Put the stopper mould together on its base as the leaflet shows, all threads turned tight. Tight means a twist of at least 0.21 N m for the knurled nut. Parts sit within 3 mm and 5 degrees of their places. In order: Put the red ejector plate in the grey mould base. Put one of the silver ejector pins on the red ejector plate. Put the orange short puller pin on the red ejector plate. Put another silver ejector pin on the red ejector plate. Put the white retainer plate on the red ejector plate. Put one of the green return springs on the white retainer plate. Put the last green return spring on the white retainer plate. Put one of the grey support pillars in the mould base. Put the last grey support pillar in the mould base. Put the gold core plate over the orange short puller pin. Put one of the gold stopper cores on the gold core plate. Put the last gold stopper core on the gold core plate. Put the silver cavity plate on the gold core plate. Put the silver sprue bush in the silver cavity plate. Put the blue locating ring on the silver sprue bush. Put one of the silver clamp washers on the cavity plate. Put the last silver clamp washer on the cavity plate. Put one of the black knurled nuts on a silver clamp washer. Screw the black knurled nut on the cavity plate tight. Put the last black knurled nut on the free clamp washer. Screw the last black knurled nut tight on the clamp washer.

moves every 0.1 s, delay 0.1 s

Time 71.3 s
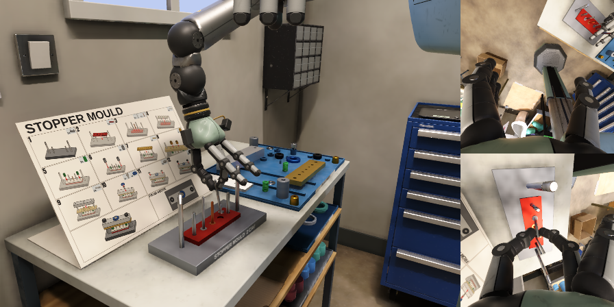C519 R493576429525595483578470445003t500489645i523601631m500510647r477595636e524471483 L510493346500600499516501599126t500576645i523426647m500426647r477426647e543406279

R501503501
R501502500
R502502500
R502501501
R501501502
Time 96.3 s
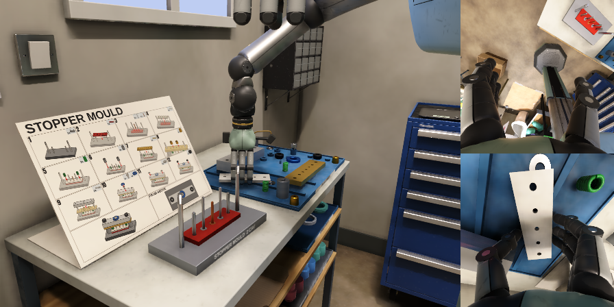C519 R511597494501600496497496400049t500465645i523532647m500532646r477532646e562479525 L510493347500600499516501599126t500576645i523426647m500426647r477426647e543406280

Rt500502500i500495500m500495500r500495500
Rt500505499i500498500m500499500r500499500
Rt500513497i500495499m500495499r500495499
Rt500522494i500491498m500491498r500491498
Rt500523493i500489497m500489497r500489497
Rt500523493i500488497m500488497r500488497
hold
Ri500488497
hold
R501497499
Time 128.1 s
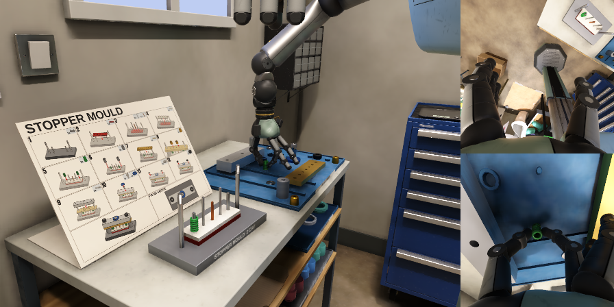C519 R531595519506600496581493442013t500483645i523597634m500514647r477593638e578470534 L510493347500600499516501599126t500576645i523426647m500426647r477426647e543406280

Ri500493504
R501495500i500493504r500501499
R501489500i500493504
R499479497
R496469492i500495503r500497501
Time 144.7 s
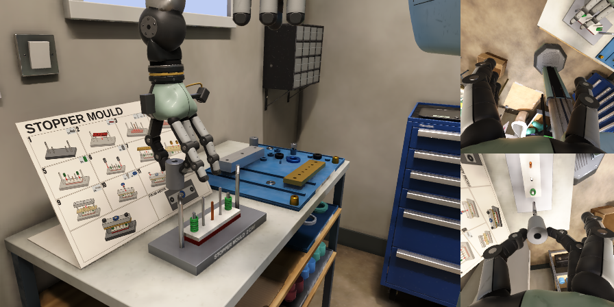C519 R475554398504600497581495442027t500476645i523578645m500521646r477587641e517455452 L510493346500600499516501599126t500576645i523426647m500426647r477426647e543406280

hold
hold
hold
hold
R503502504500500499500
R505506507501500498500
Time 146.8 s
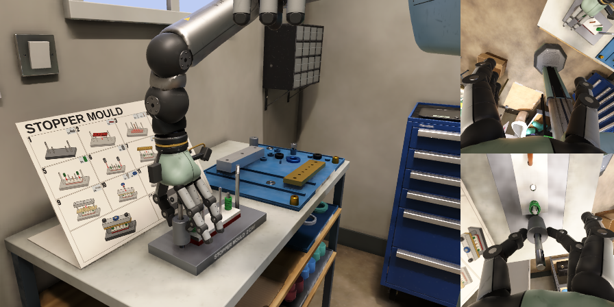C519 R477586400507600499581494442027t500476645i523577645m500521646r477587641e520476445 L510493346500600499516501599126t500576645i523426647m500426647r477426647e543406280

R502504501
hold
hold
R502498501
hold
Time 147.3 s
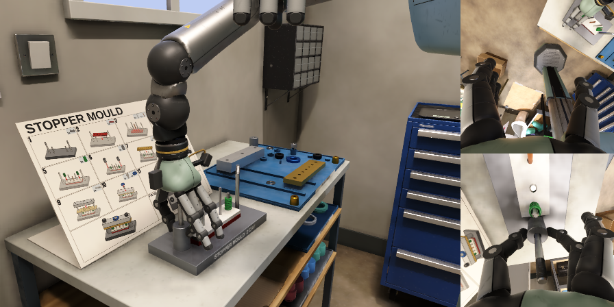C519 R477587400506600499581494442027t500476645i523577645m500521646r477587641e520477444 L510493346500600499516501599126t500576645i523426647m500426647r477426647e543406280

R502499501t500510497m500486495
Rt500503499m500495499
Rt500499500m500501500
hold
Rt500499500
Rt500499500m500501500
Rt500497500m500503500
Rt500493500i500508496m500507500r500505496
Rt500494500i500514492m500505500r500508494
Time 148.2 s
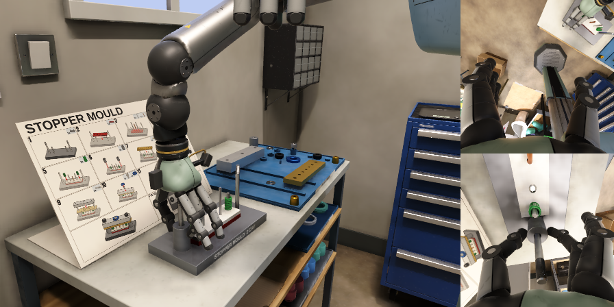C519 R477587400506600499581494442035t500473645i523578645m500525647r477587641e520477444 L510493346500600499516501599126t500576645i523426647m500426647r477426647e543406280

Rt500496500i500514492r500512491
Ri500513492m500501500r500511492
Ri500509494r500508494
Ri500508494r500504496
Ri500507495r500502498
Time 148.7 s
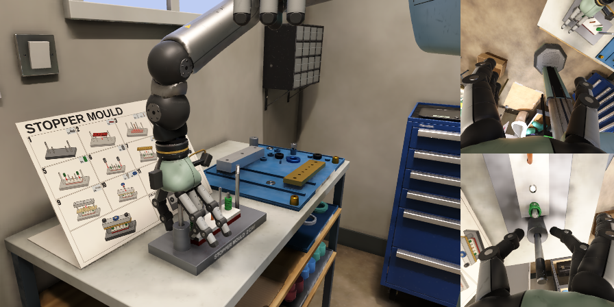C519 R477587400506600499581494442044t500468645i523597634m500529647r477601630e520477444 L510493346500600499516501599126t500576645i523426647m500426647r477426647e543406280

R501498501r500502498
R501491501r500503498
R502482502r500504496
R503469506r500502498e494476512
R504460511e495471521
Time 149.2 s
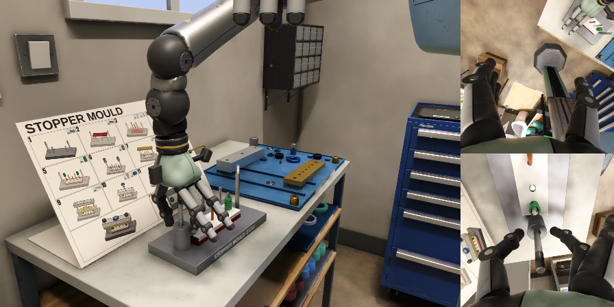C519 R477582401506600499581494442044t500468645i523602629m500529647r477602630e518471448 L510493346500600499516501599126t500576645i523426647m500426647r477426647e543406280

R507459523e496473532
R510464535e500473541
R513476545e503480546
R515488551
R514498552
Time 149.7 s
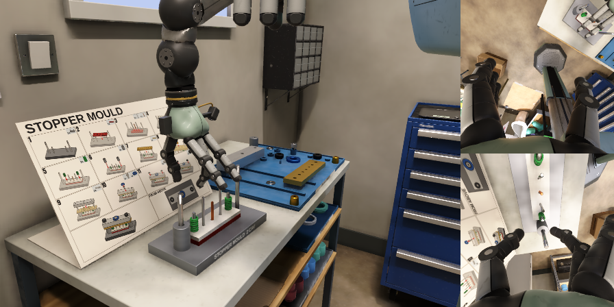C519 R482564418506600499581495442044t500468645i523602629m500529647r477603629e520458473 L510493346500600499516501599126t500576645i523426647m500426647r477426647e543406280

R515504553
R515506552500500500500
R515506553
R515506552
R515506552e521497536 Le498500503
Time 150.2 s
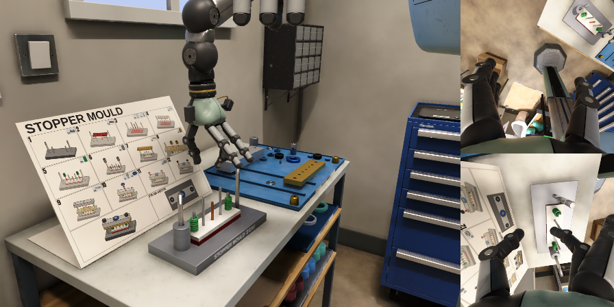C519 R490567446506600498581494442044t500468645i523602629m500529647r477603629e530458497 L510493346500600499516501599126t500576645i523426647m500426647r477426647e543406279

R515506553e521495533
R515505553
R515505552500500501500
R515506552
R515506552
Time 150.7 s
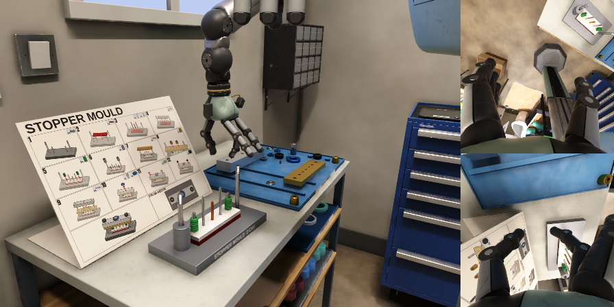C519 R498570475505600498581495442044t500468645i523602629m500529647r477603629e545457515 L510493346500600499516501599126t500576645i523426647m500426647r477426647e543406279

R515506552
R514506552e527506521 Le498500501
R514506552e526508519
R515506552e524505516
R515505552
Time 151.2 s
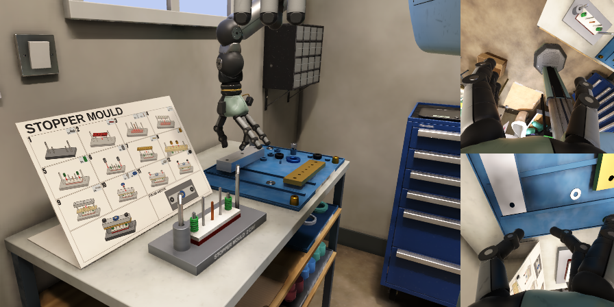C519 R506574504506600498581494442044t500468645i523602629m500529647r477603629e560459527 L510493347500600499516501599126t500576645i523426647m500426647r477426647e543407279

R515505551e523506511
R515505552500500501500e521508511
R515506551
R515505552
R514505551
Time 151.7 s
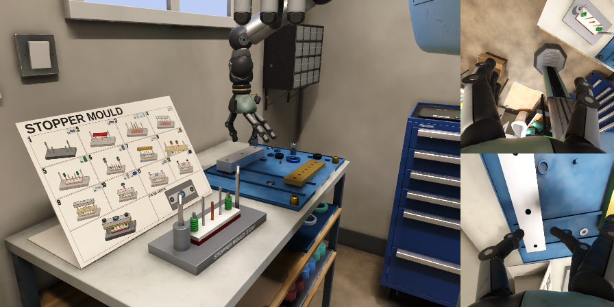C519 R514578533505600497581494442044t500468645i523602629m500529647r477603629e571462532 L511493347500600499516501599126t500576645i523426647m500426647r477426647e543407279

R515506551
R515506551
R515505550
R514504546
R512503540e493516494
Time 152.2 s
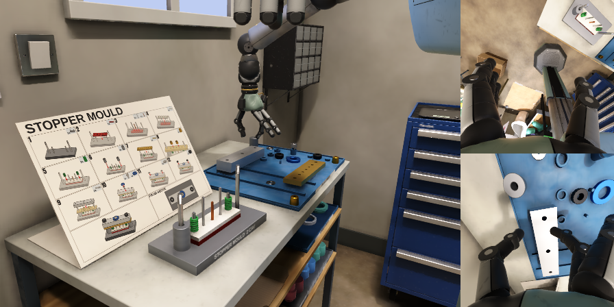C519 R522581561505600497581494442044t500468645i523602629m500529647r477603629e572466532 L511493347500600499516501599126t500576645i523426647m500426647r477426647e543406280

R509502529e492517494
R507502519
R503500511
R503499505
R502499501
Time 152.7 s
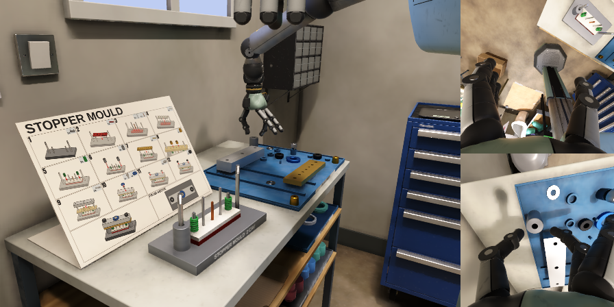C519 R526583574505600497581494442044t500468645i523602629m500529647r477603629e569472530 L510493347500600499516501599126t500576645i523426647m500426647r477426647e543406280

hold
hold
hold
hold
R500498497
R500498496
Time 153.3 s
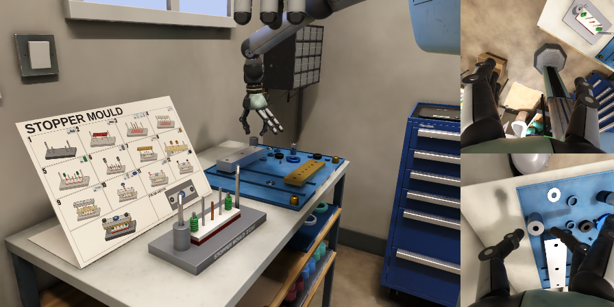C519 R526583574505600497581494442044t500468645i523602629m500529647r477603629e569472530 L511493347500600499516501599126t500576645i523426647m500426647r477426647e543406280

hold
hold
hold
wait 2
R500505499
R500511499
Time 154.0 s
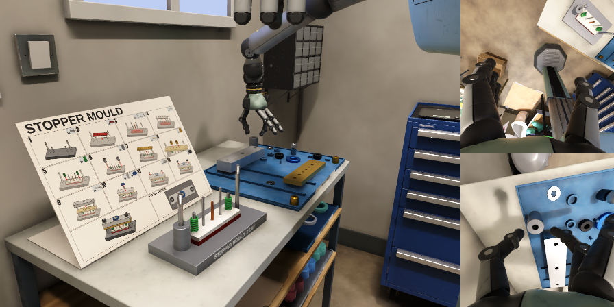C519 R525584574505600497581494442044t500468645i523602629m500529647r477603629e568472529 L511493347500600499516501599126t500576645i523426647m500426647r477426647e543406280

R500514499
R501513499
R501509499
R501504499500500500500
hold
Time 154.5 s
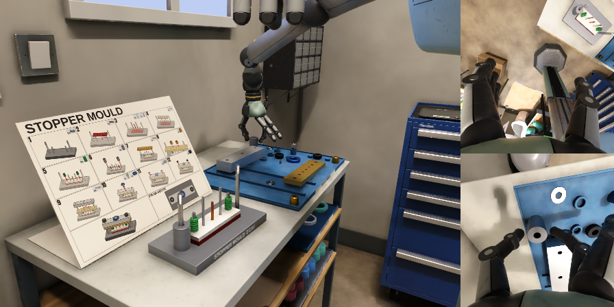C519 R525590574505600497581494442044t500468645i523602629m500529647r477603629e565478526 L510493347500600499516501599126t500576645i523426647m500426647r477426647e543406280

hold
R502498499
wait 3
Rt500504500m500496500
Rt500505500m500495500
Rt500505500m500495500
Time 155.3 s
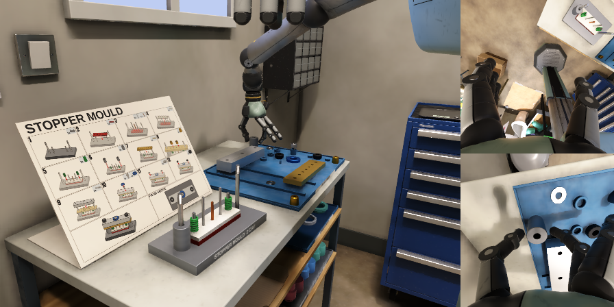C519 R525590574505600497581494442039t500471645i523602629m500527647r477603629e565478526 L510493347500600499516501599126t500576645i523426647m500426647r477426647e543406280

Rt500505500m500495500
Rt500505500m500495500
Rt500505500m500495500
Rt500503499m500497499
Rt500507498i500497502m500489497r500497503
Rt500512496i500494505m500482493r500494505
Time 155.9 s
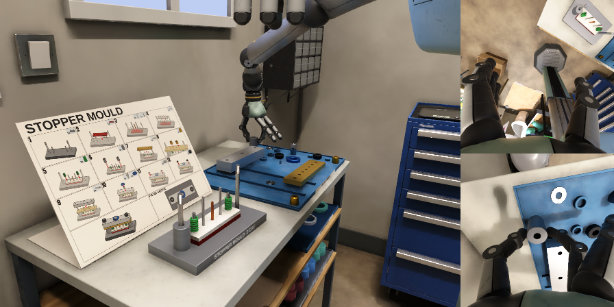C519 R525590574505600497581494442030t500475645i523601630m500522647r477602629e565478526 L510493347500600499516501599126t500576645i523426647m500426647r477426647e543406280

Rt500513495i500494505m500480492r500494505
Rt500514495i500494505m500480492r500494505
Ri500494505m500480493r500494505
Ri500493505r500494505
Ri500493504r500494504
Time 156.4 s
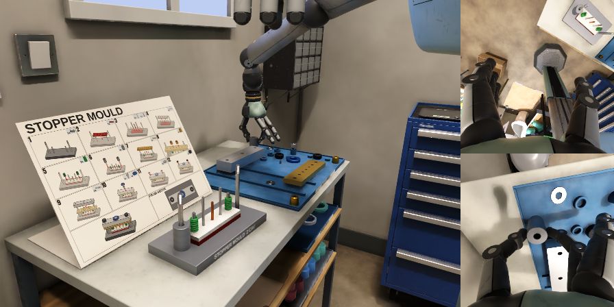C519 R525590574505600497581494442028t500476645i523592638m500521646r477593637e565478526 L510493347500600499516501599126t500576645i523426647m500426647r477426647e543406280

hold
Ri500494503r500497502
Ri500493504r500496503
hold
Ri500494503r500499501
Rr500502499
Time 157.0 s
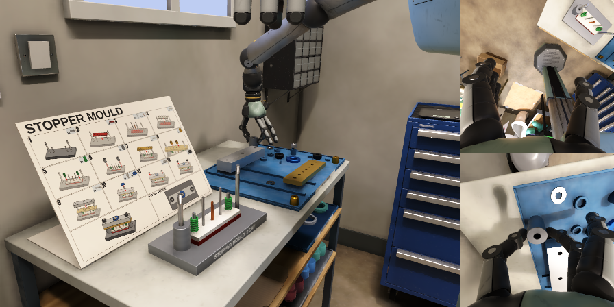C519 R525590574505600497581494442028t500476645i523582644m500521646r477587642e565478526 L510493347500600499516501599126t500576645i523426647m500426647r477426647e543406280

hold
hold
R502491498
R501482497
R498471493
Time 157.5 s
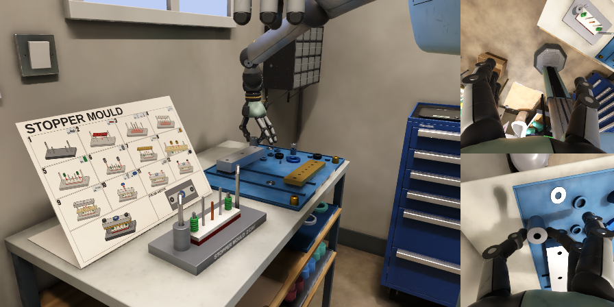C519 R525588574505600497581494442028t500476645i523579645m500521646r477589640e566475528 L510493347500600499516501599126t500576645i523426647m500426647r477426647e543406280

R496465485
R491468472500500501500
R487476461
R484483454500500501500
R482488452
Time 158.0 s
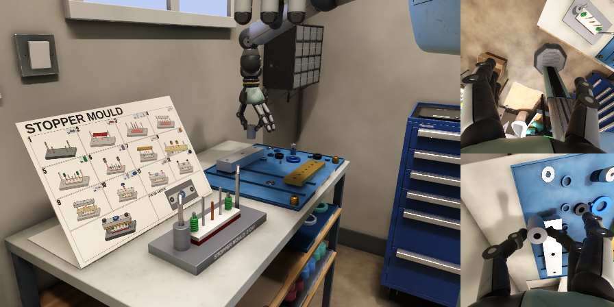C519 R520575561504600498581495442028t500476645i523579645m500521646r477589640e575464534 L511493347500600499516501599126t500576645i523426647m500426647r477426647e543406279

R482489450501500501500
R483489450e491494498
R485489450e488494496
R485489450500500501500e488497495
R487490449e486498494
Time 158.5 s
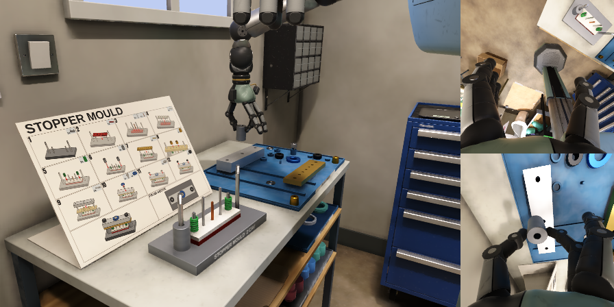C519 R510570534503600499581497442028t500476645i523579645m500521647r477589640e572461533 L510493347500600499516501599126t500576645i523426647m500426647r477426647e543406280

R489490449e482498493
R490489448e482497491
R491489448
R493489448
R495490448
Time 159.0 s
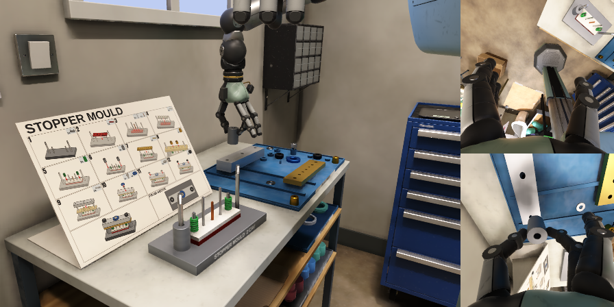C519 R503565506502600499581498442028t500476645i523579645m500521646r477589640e563460528 L510493347500600499516501599126t500576645i523426647m500426647r477426647e543407280

R497489447
R498489448
R500490448e474496482
R501490448
R502490447499500499500
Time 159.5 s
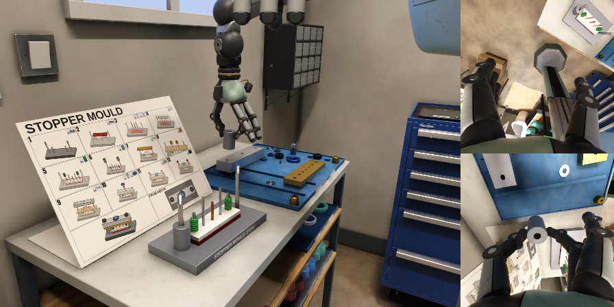C519 R501560478502600500581498442028t500476645i523579645m500521647r477589640e550459520 L510493347500600499516501599126t500576645i523426647m500426647r477426647e543406280

R504490448e472492476
R506489448e472488473 Le499500501
R507489449499500499500e474487471
R507491455e477489471
R506492463499499499500e482492476
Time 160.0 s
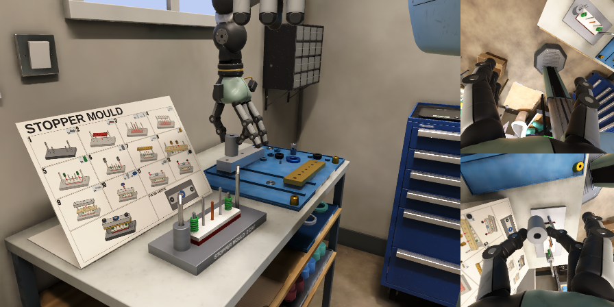C519 R503556449503600498581496441028t500476645i523579645m500521647r477589640e536454506 L510493346500600499516501599126t500576645i523426647m500426647r477426647e543407280

R505493472e487496482
R504496481e491501487
R503497489e494499490
R502498495e497500495
Re499500498
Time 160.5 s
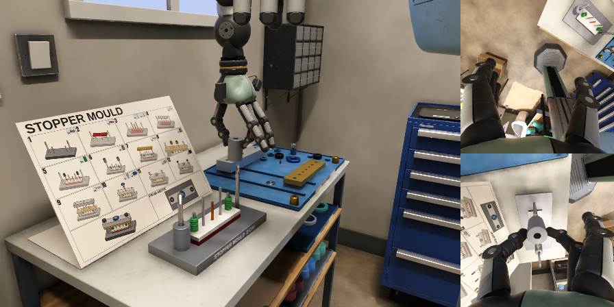C519 R504554437504600498581495442028t500476645i523579645m500521647r477589640e531453499 L510493346500600499516501599126t500576645i523426647m500426647r477426647e543406280

R502498500
hold
hold
hold
hold
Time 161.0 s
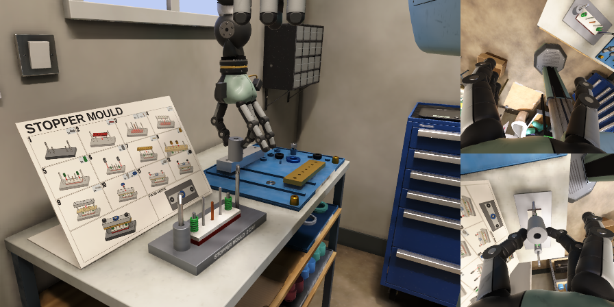C519 R504553437504600498581495442028t500476645i523579645m500521647r477589640e532453499 L510493346500600499516501599126t500576645i523426647m500426647r477426647e543407280

R501499501
R501500502
hold
hold
hold
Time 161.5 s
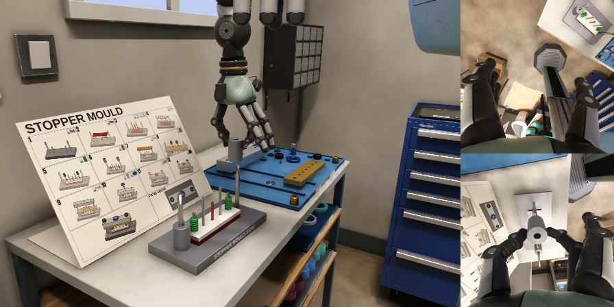C519 R504554438504600498581495442028t500476645i523579645m500521647r477589640e532453499 L510493346500600499516501599126t500576645i523426647m500426647r477426647e543407280

hold
hold
R503502504500501499500
R505506507
R505508507
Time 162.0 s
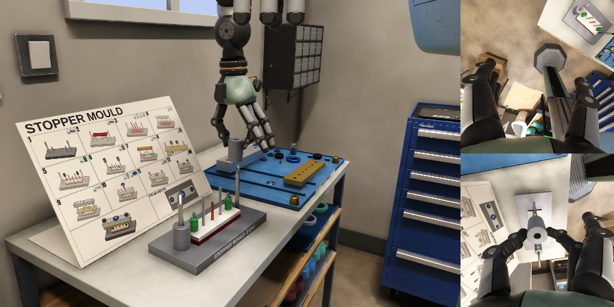C519 R505555439505600498581495441028t500476645i523579645m500521647r477589640e532454500 L510493346500600499516501599126t500576645i523426647m500426647r477426647e543407280

R504507505
R502507503
R501508501
R501513500
R501519500
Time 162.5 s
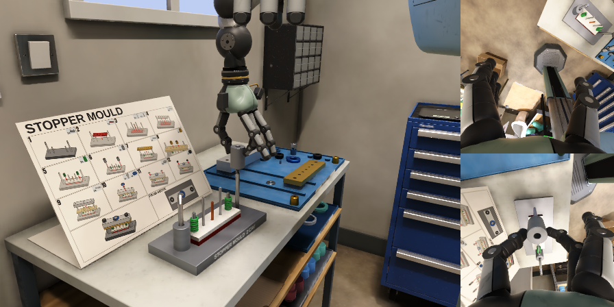C519 R506560440505600498581494441028t500476645i523579645m500521647r477589640e532458501 L510493346500600499516501599126t500576645i523426647m500426647r477426647e543407280

R502524500
R501525500
R501525501500500500500
R502525500
R502526500e498513494
